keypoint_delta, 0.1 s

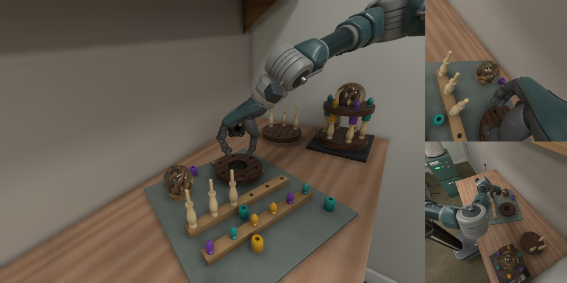R 45 259 462, 0 100 0, -94 0 34, 38, tips 15 20 124, 24 74 125, 6 74 125, -10 41 66, -22 39 60. Base. Camera 421, -4 44 90, 100 9 0

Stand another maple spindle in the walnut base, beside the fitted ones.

R481502461506499505493499494t500500500i500500500m500500500r500500499l501500499 B500500500
